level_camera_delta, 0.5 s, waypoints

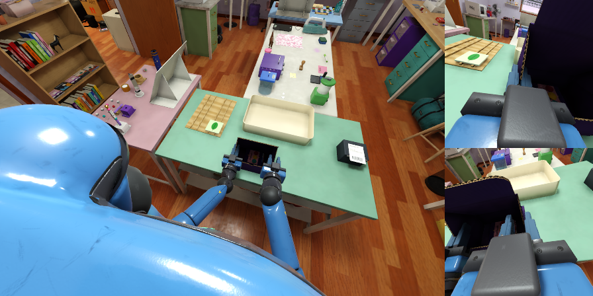R 240 671 387, 29 34 89, 95 0 -31, 27. L 76 730 493, 28 4 96, 96 -2 -28, 7. Base. Head 28 56. Camera 838, 0 83 56, 100 0 0

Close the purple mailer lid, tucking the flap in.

R481424504465458473554 L499502501499500500498 B500500500 E499500
